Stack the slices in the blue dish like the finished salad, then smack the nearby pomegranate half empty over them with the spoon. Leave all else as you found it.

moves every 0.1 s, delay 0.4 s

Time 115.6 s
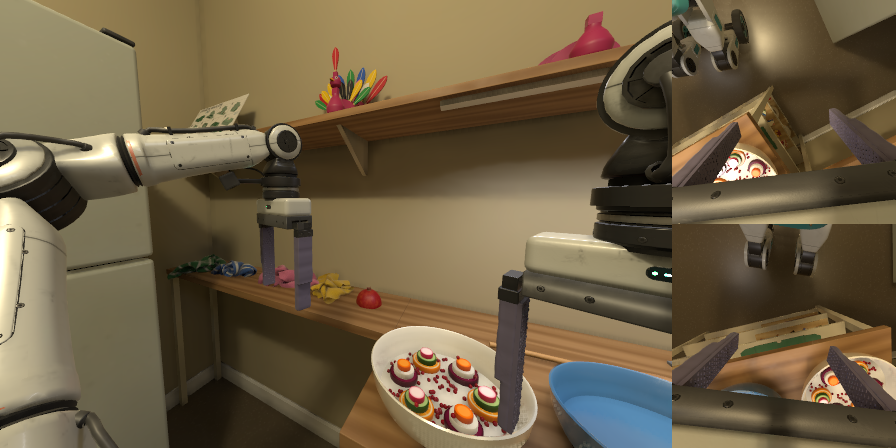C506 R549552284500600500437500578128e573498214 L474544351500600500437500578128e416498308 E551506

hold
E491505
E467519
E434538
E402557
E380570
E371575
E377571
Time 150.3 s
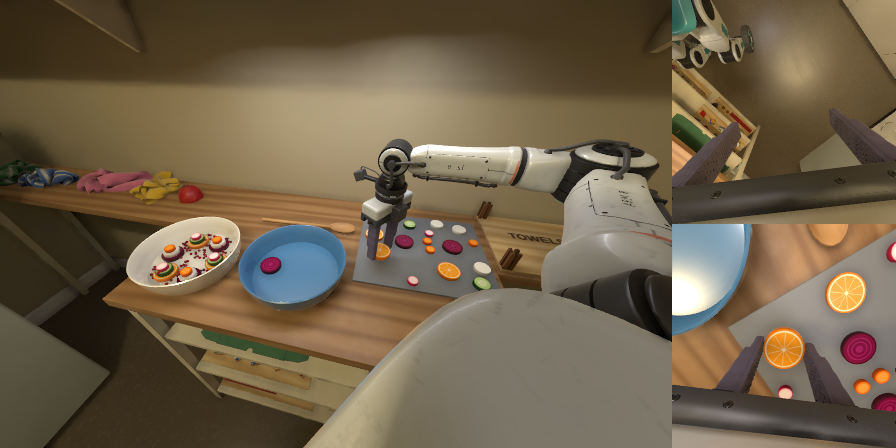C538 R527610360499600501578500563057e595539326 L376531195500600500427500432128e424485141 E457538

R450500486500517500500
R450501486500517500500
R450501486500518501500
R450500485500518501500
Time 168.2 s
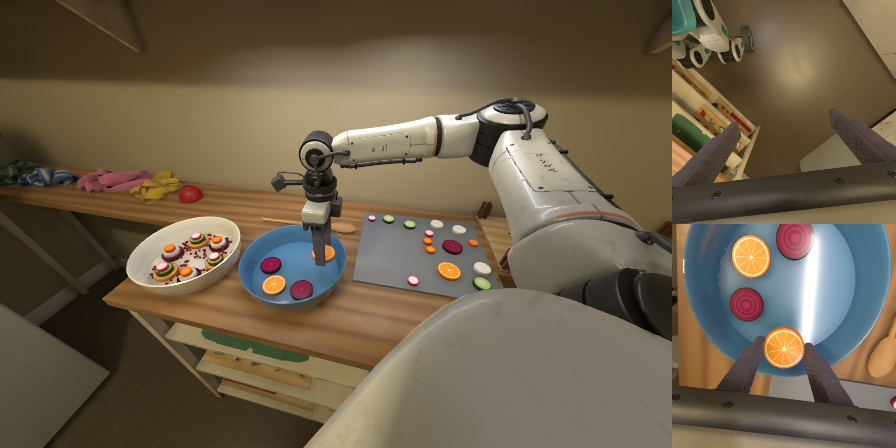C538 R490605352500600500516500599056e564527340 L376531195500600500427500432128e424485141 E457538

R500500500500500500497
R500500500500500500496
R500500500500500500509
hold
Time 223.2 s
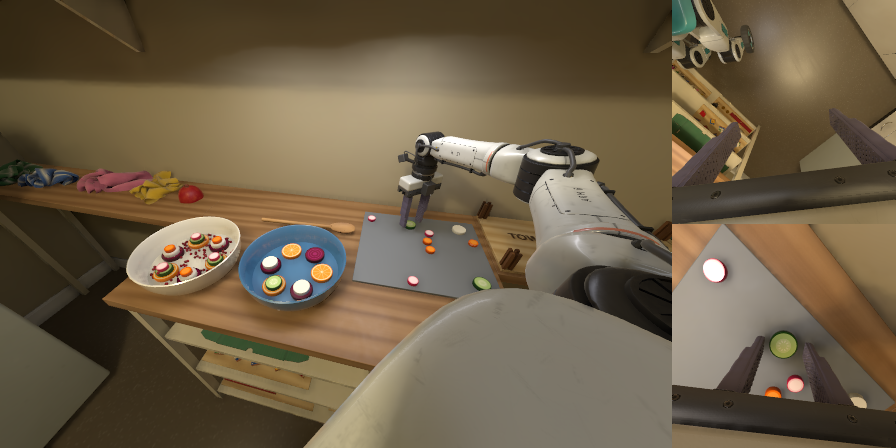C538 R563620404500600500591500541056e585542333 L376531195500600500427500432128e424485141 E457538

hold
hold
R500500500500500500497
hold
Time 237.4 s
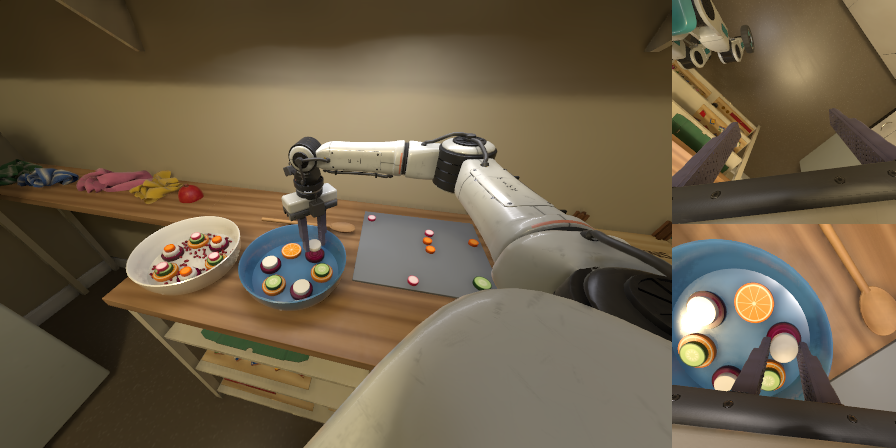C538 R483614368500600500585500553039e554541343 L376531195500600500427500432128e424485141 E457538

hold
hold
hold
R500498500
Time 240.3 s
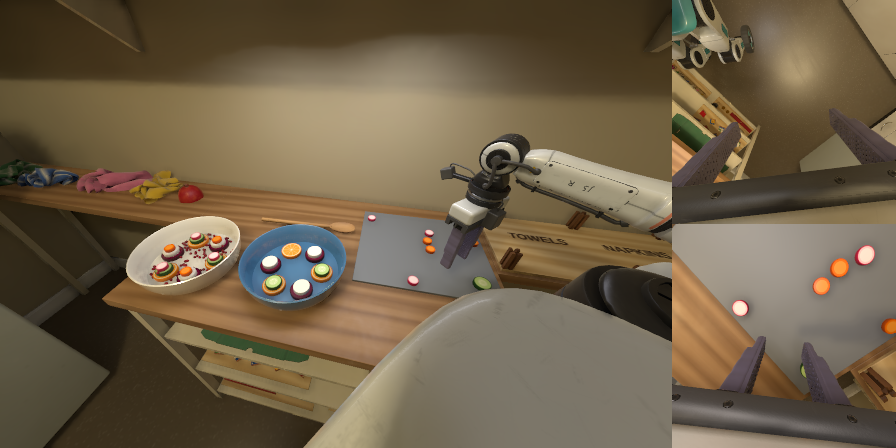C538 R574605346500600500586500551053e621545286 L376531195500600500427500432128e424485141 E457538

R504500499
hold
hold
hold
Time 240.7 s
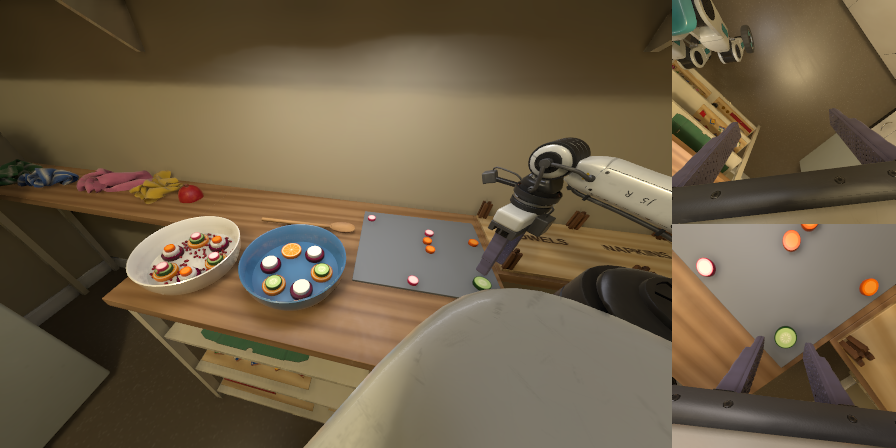C538 R593605341500600500586500551057e623545272 L376531195500600500427500432128e424485141 E457538

hold
hold
hold
R500500501
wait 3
R500512500e500504499
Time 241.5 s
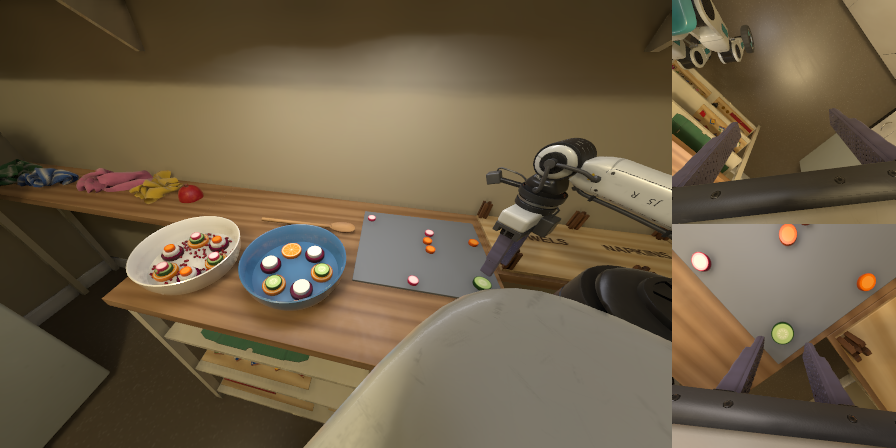C538 R594605341500600500586500551057e623545272 L376531195500600500427500432128e424485141 E457538

R499524499500501500500e500507497
R499530499
R500532499
R501527499
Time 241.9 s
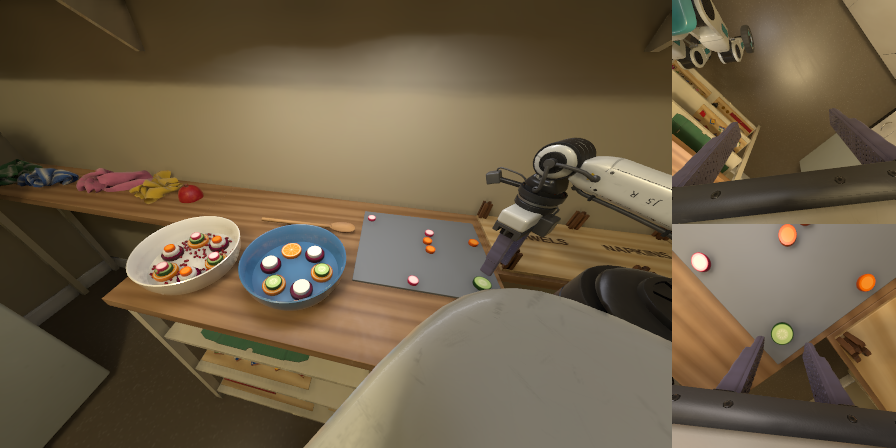C538 R594605341500600500586499551057e623545272 L376531195500600500427500432128e424485141 E457538

R500517500500500501500
R500508500
hold
hold
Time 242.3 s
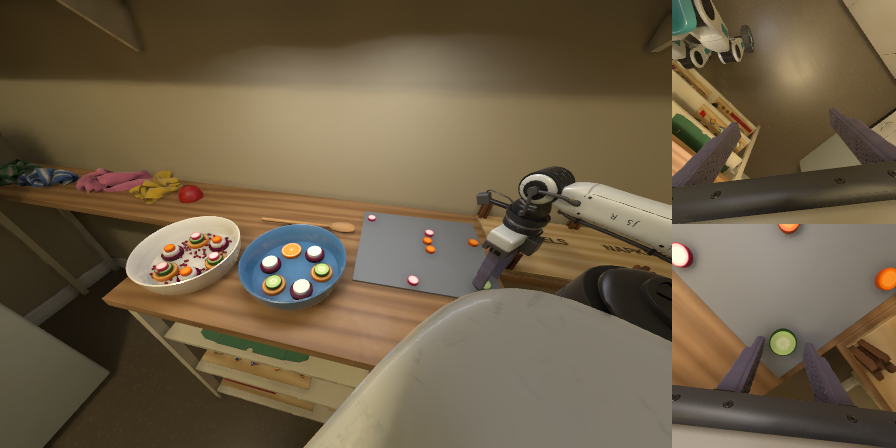C538 R594619341500600500587500550057e623547272 L376531195500600500427500432128e424485141 E457538

R500500500500500500497
R500500500500500500496
hold
hold
R500500500500500500497
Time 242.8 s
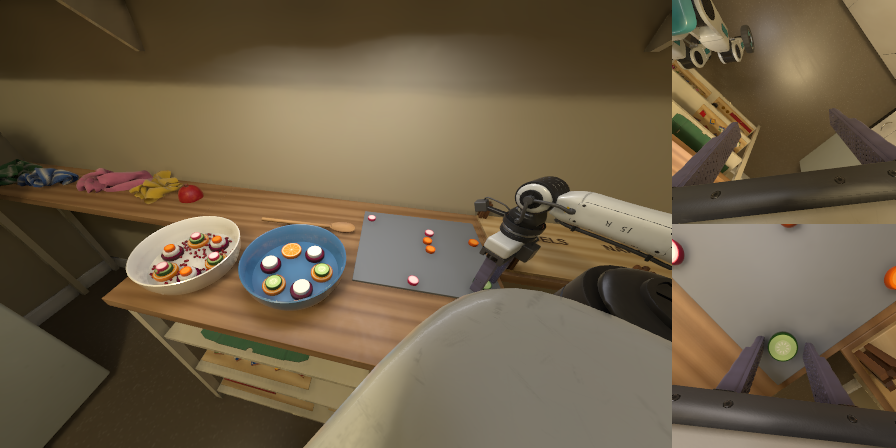C538 R594622341500600500587500550057e623547272 L376531195500600500427500432128e424485141 E457538

hold
R500500500500500500497
hold
R500500500500500500497
hold
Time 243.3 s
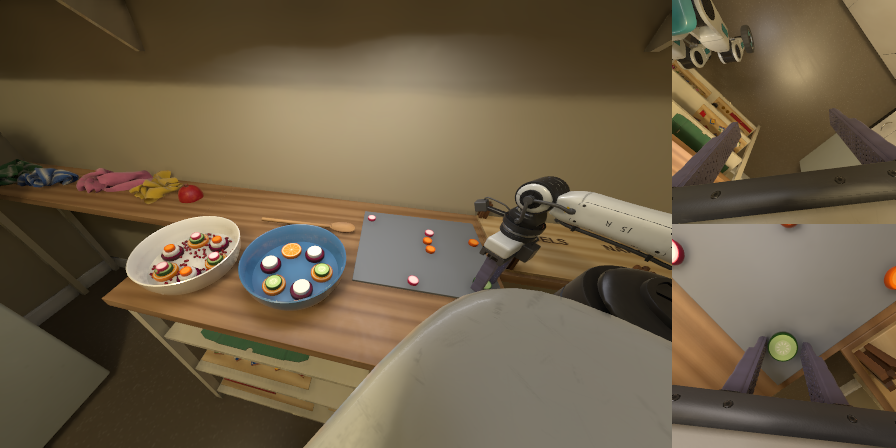C538 R594622341500600500587500550049e623547272 L376531195500600500427500432128e424485141 E457538

R500500500500500500497
hold
R500500500500500500497
hold
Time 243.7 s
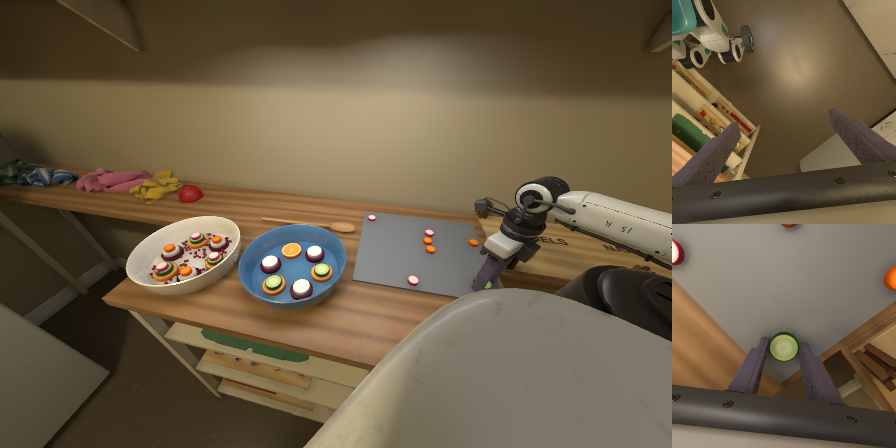C538 R594622341500600500587500550043e623547272 L376531195500600500427500432128e424485141 E457538

R499498500e500503499
R499492500e500502499
R496484501e500500501
R485476504e499498511
R473471508e498495521
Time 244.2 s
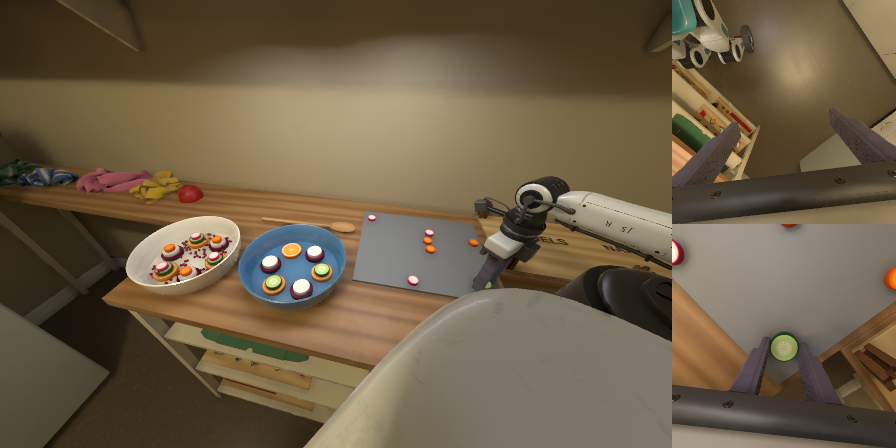C538 R594622341500600500587500550040e623547272 L376531195500600500427500432128e424485141 E457538

R462471509e496496529 L500500500
R457475510e493497536
R453484512e490496541
R450493512e487495543
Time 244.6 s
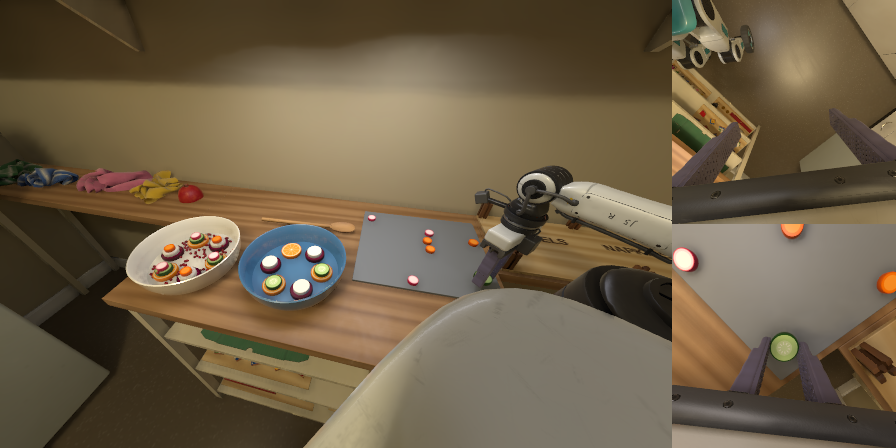C538 R591615342499600500587500550039e623547273 L376531195500600500427500432128e424485141 E457538

R448498513500499500500e482494546
R447501512e478494546
R447501513e474494545
R448500513
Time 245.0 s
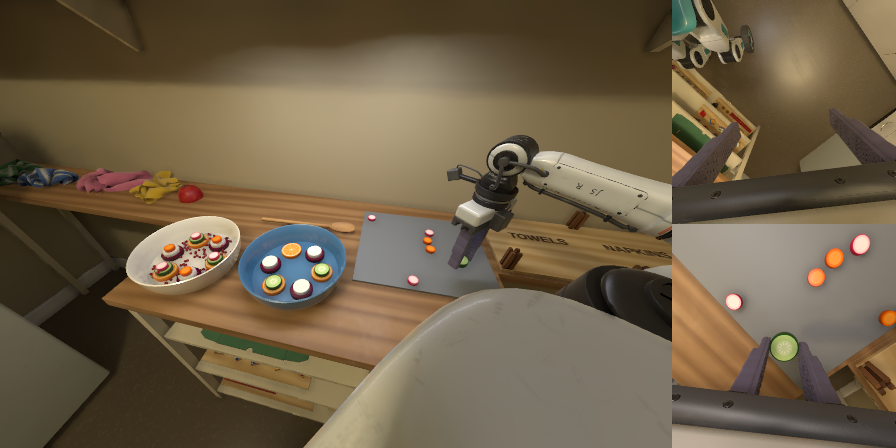C538 R572605346500600500587500550039e620545289 L376531195500600500427500432128e424485141 E457538

R448500513
R447501513
R447500513
R447500513
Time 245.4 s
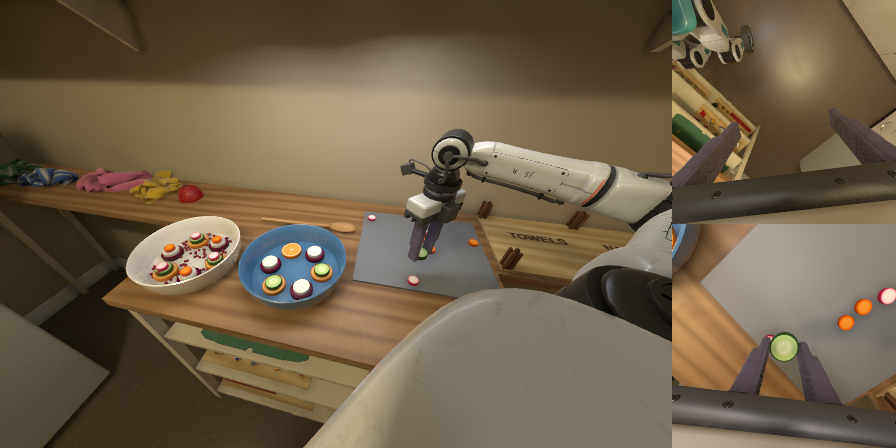C538 R549604352501600500586500551039e610543309 L376531195500600500427500432128e424485141 E457538

R448500513500499501500
R448500513
R448500513
R448501513e452496517
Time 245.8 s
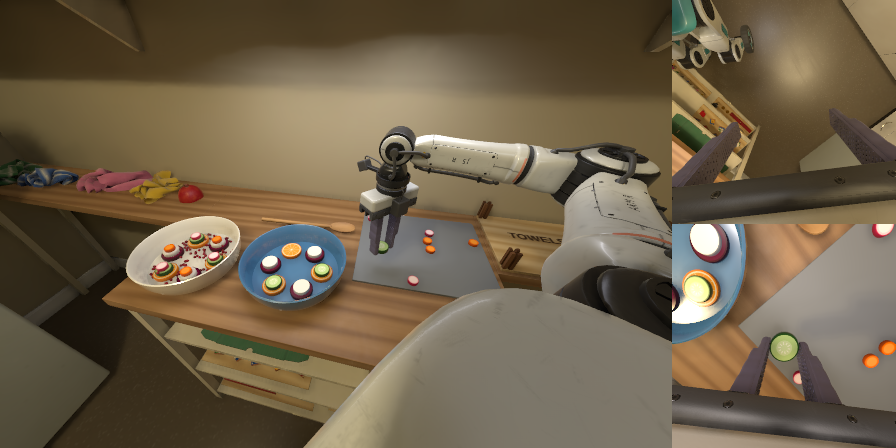C538 R525605358501600500586500551039e594540327 L376531195500600500427500432128e424485141 E457538

R447501513e451494513
R447500513
R448499513
R450500513501499501500
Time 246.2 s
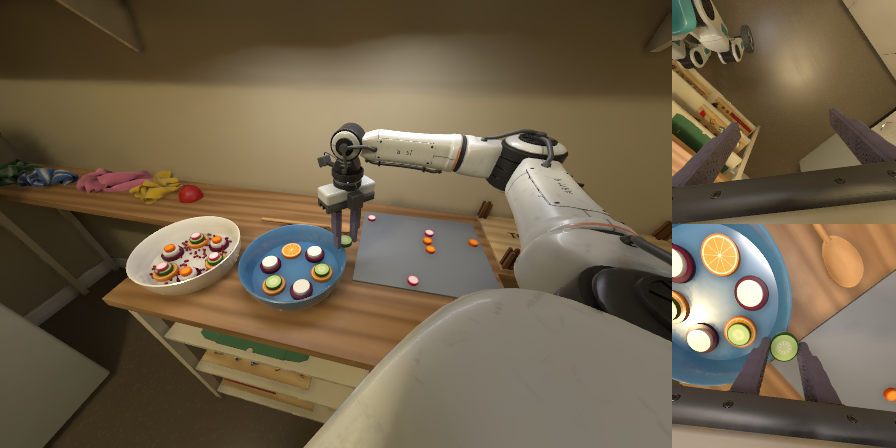C538 R502605363500600499586500551039e573539339 L376531195500600500427500432128e424485141 E457538

R459500510
R471500507
R486500504
hold
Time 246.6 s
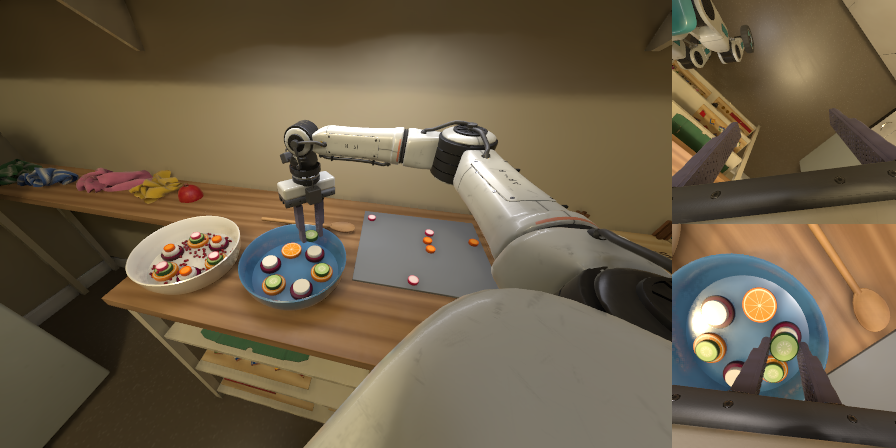C538 R478605369500600499586500551039e549537343 L376531195500600500427500432128e424485141 E457538

hold
hold
R499500500
hold
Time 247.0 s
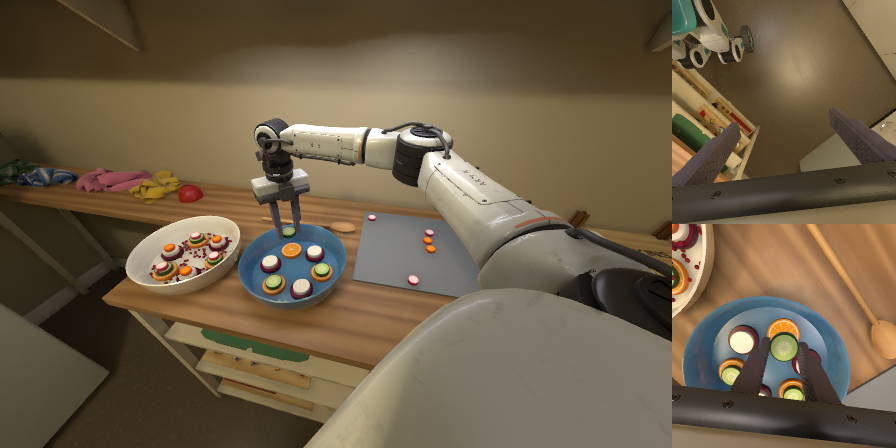C538 R465605372500600499585500552039e534537343 L376531195500600500427500432128e424485141 E457538

R500505500
R502514499
R502523499500500499500
R501528498
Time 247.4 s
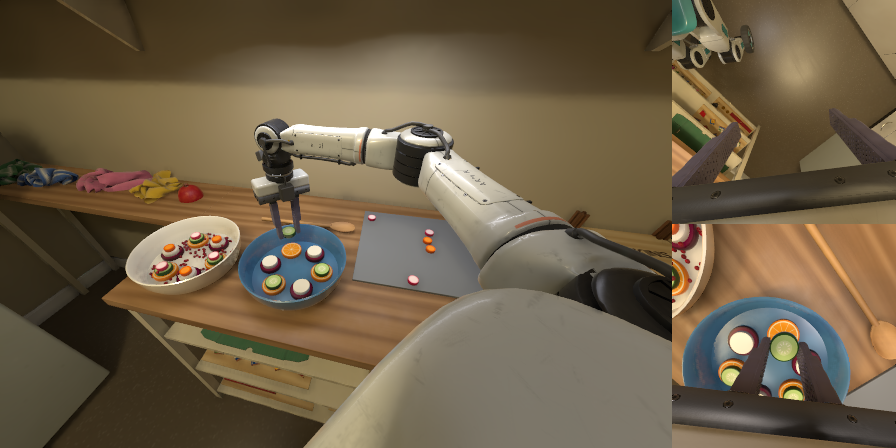C538 R465605372499600500585501552039e534537343 L376531195500600500427500432128e424485141 E457538

R500526498
R500518499
R500509500501500500506 L500500500
hold
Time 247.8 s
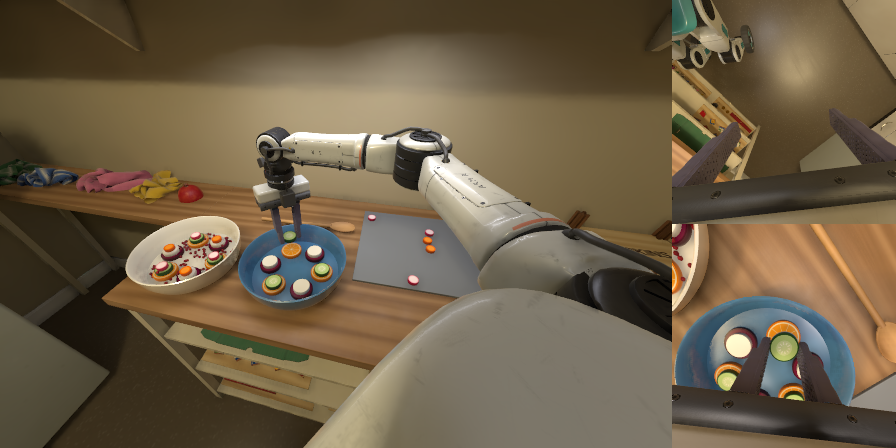C538 R465610372500600500585500552039e534539343 L376531195500600500427500432128e424485141 E457538

hold
R500500500
hold
hold
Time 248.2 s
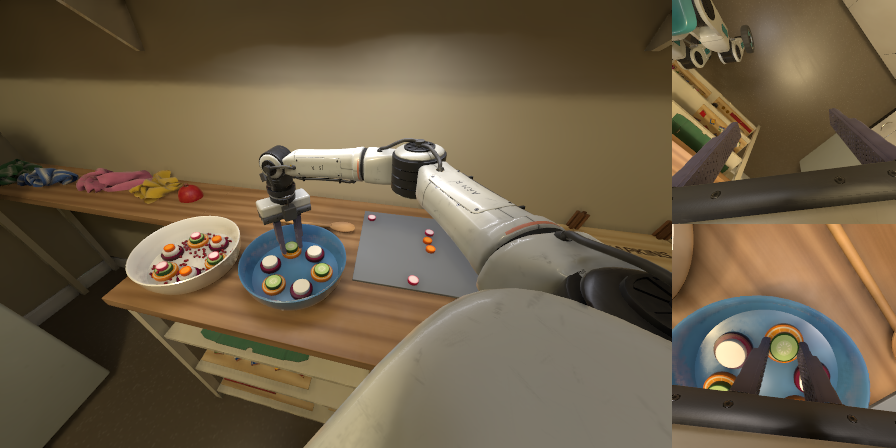C538 R465619371501600500585499552039e534543343 L376531195500600500427500432128e424485141 E457538

R500496500
R500489500
R501479500
R503468500
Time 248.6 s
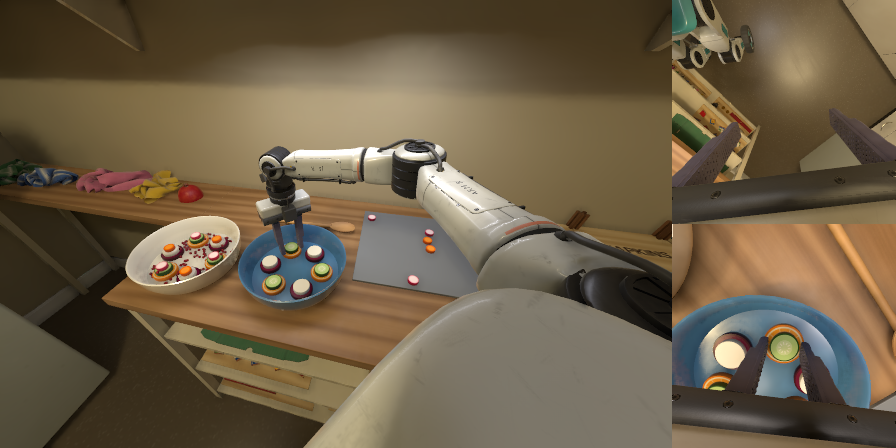C538 R465619371501600501585499552045e534543343 L376531195500600500427500432128e424485141 E457538

R512468500
R527478500
R540490500
R547497501
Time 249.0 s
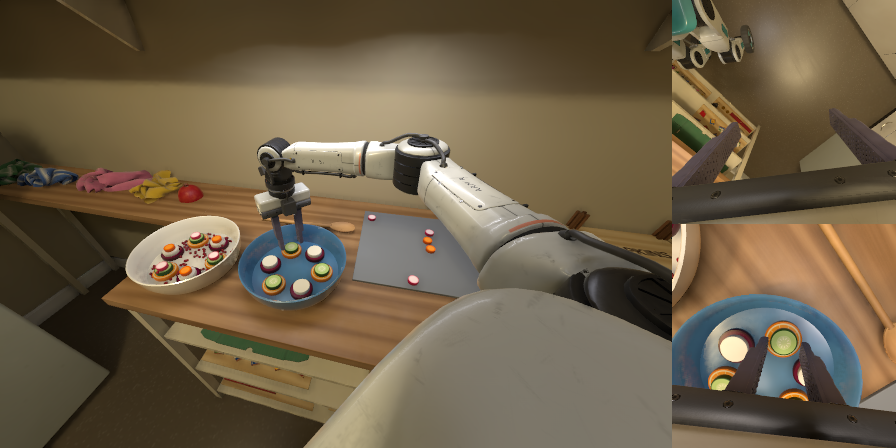C538 R466612371501600501585499552045e535541343 L376531195500600500427500432128e424485141 E457538

R550500501
R549500501
R549500501
R550500501499501500500
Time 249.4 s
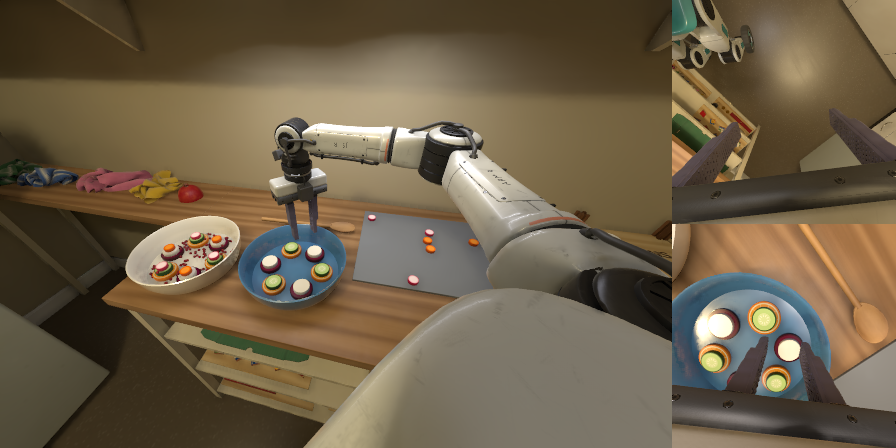C538 R479604371500600501585499552045e546537343 L376531195500600500427500432128e424485141 E457538

R551500501
R551501500
R551501500
R551501501
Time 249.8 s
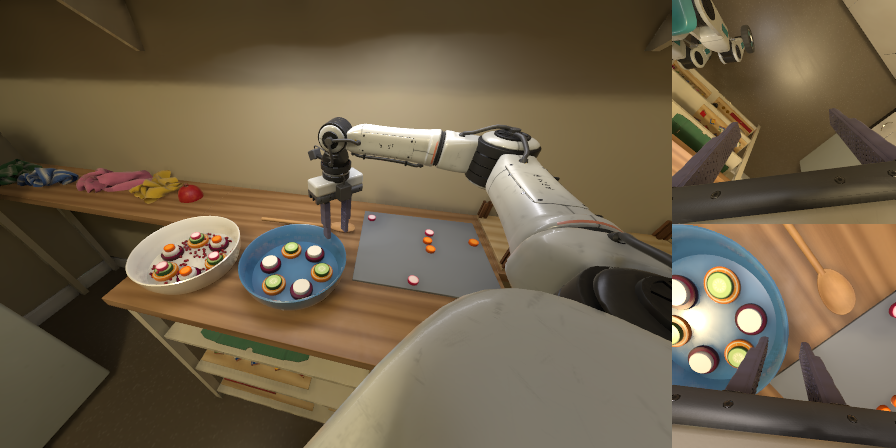C538 R501604372500600501586499552045e567538341 L376531195500600500427500432128e424485141 E457538

R551500501500501499497
R550500501500501499496
R550500501
R550501501
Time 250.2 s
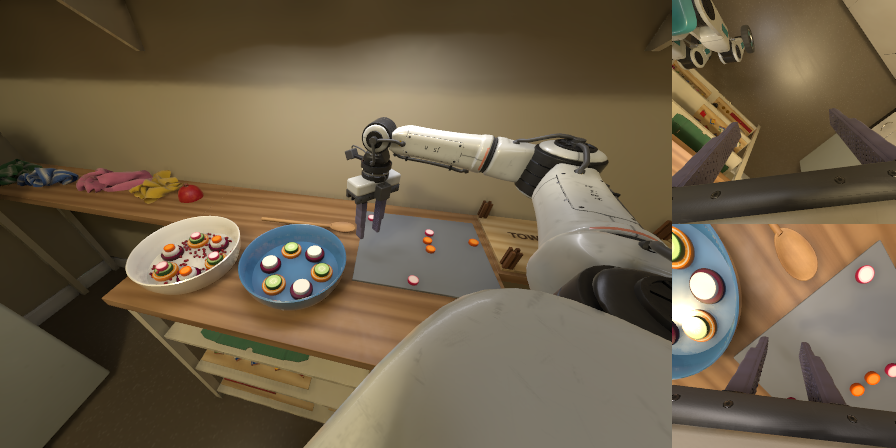C538 R524604372500600500586500551045e586539333 L376531195500600500427500432128e424485141 E457538

R550501501
R550500501e520505476 Le499500500
R544500501500501500500
R533500500
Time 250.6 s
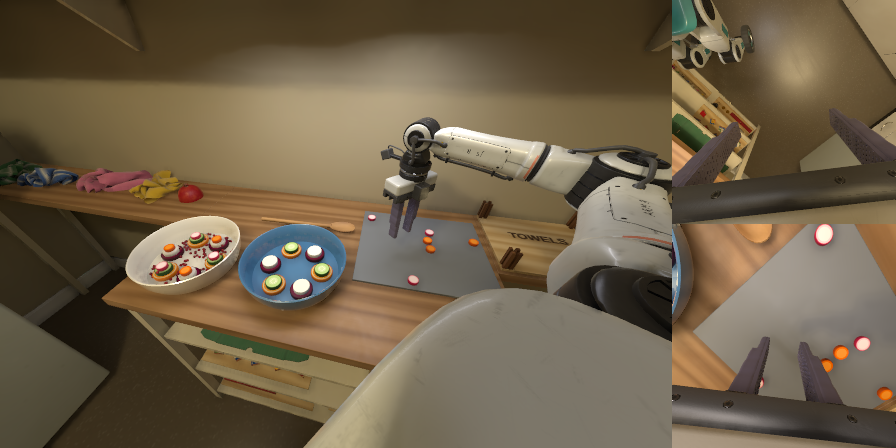C538 R547604372500600500586500550041e600540322 L376531195500600500427500432128e424485141 E457538

R520500500
R507500501
R501500501
R500500500
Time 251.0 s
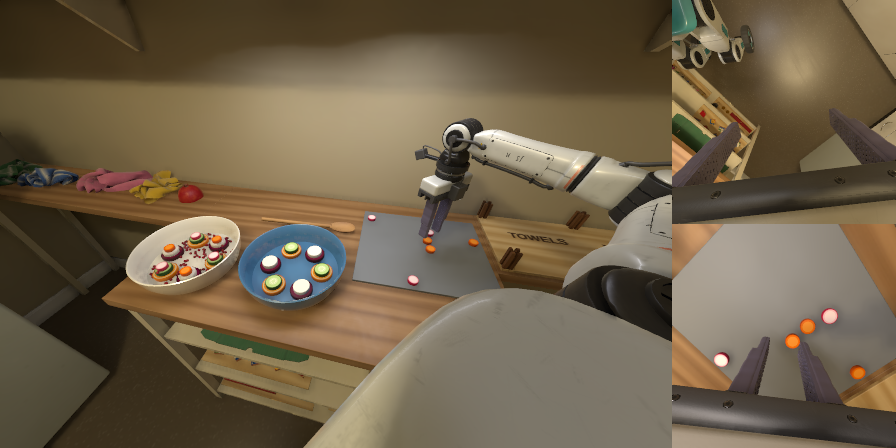C538 R567604373500600500587500550041e609542311 L376531195500600500427500432128e424485141 E457538

hold
R500506500
R500517500
R500527500
R500533500
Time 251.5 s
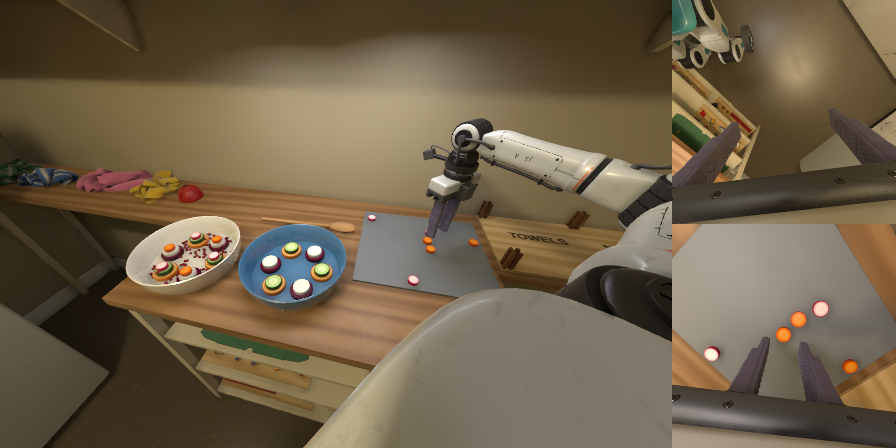C538 R570604373500600500587500550041e610542309 L376531195500600500427500432128e424485141 E457538

R500531499
R500523499500500500500
R500512500
R500504500
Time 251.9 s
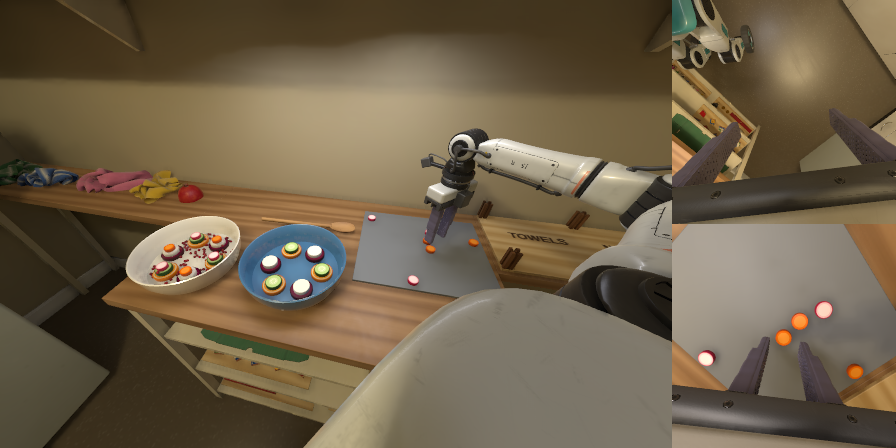C538 R570611373500600500587500550041e610542309 L376531195500600500427500432128e424485141 E457538

hold
R500500500500500500497
R500500501500500500496
hold
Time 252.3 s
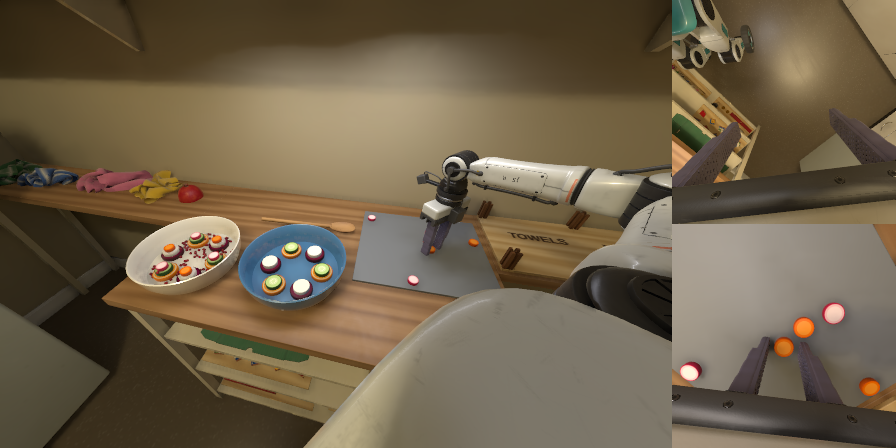C538 R570622373500600500587500550041e610542310 L376531195500600500427500432128e424485141 E457538

R500500500
R500500500500500500497
hold
R500500500500500500497
hold
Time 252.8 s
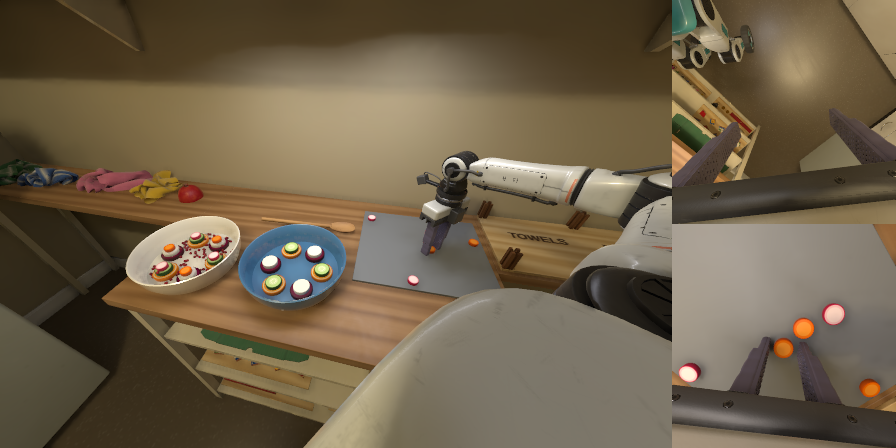C538 R571622373500600500587500550037e610542310 L376531195500600500427500432128e424485141 E457538

R500500500500500500497
hold
R500500500500500500497
hold
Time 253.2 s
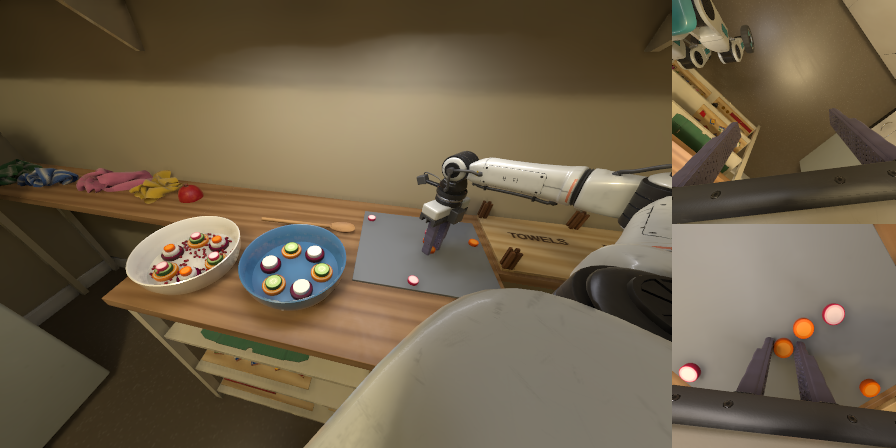C538 R570622373500600500587500550031e610542310 L376531195500600500427500432128e424485141 E457538

R500498500
R499492500
R496484499
R485476498
R472472496
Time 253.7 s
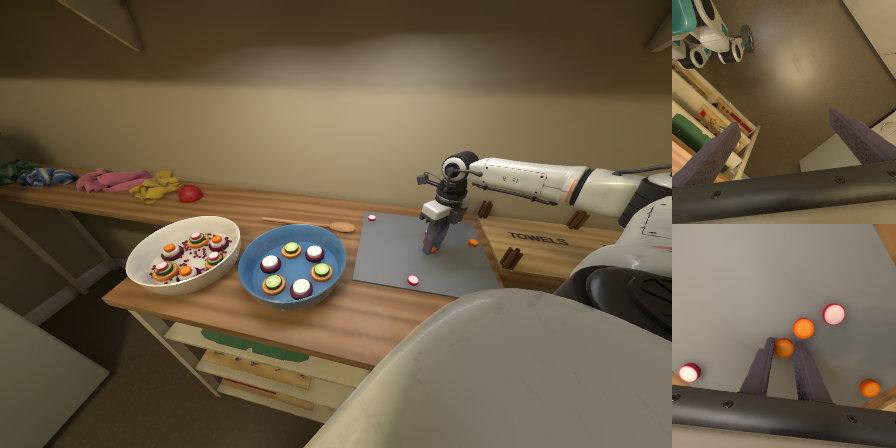C538 R570622373500600500587500550027e610542310 L376531195500600500427500432128e424485141 E457538

R461472496
R456475495
R453484494
R450493493
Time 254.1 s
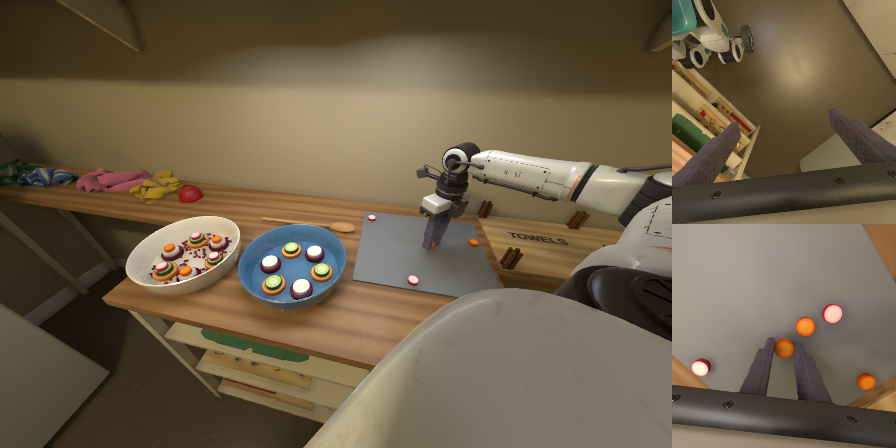C538 R567615372500600500587500550027e609542310 L376531195500600500427500432128e424485141 E457538

R447498493
R447501493500499500500
R447501493e468494525 Le500500500
R447501493
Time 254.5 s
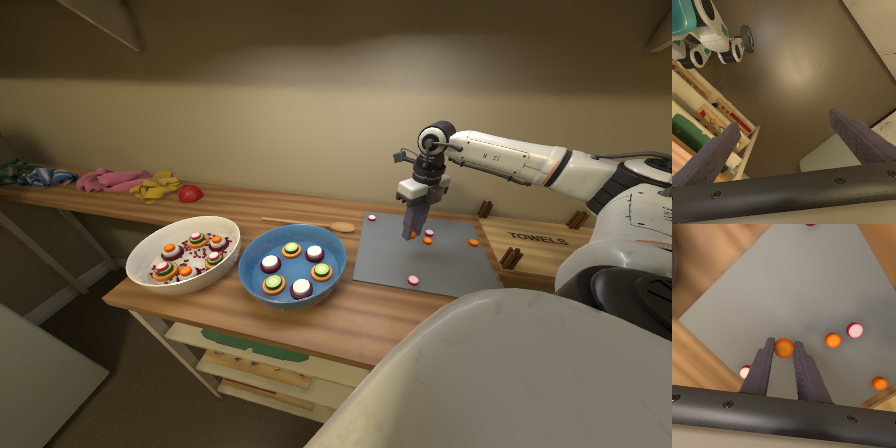C538 R549605370501600500587499550027e603541318 L376531195500600500427500432128e424485141 E457538

R447500494
R447502493
R447501494
R447501494500499501500
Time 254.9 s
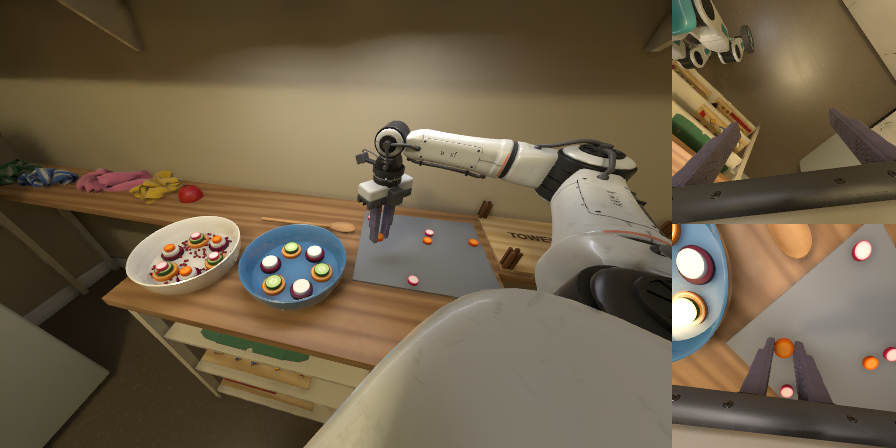C538 R525605367501600500586499550027e590539330 L376531195500600500427500432128e424485141 E457538

R447501493
R447500493
R447500493e450496506
R447501493e451495502
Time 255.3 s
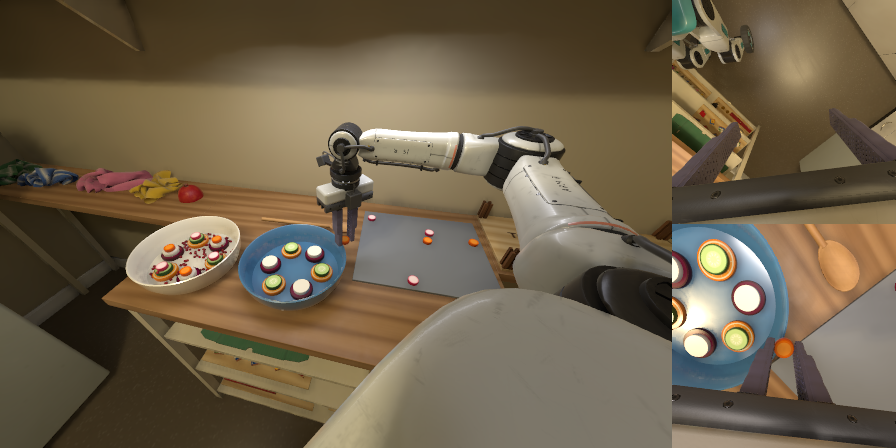C538 R501605364501600500586499550027e572537339 L376531195500600500427500432128e424485141 E457538

R447501494
R449501494
R459501495
R471500497
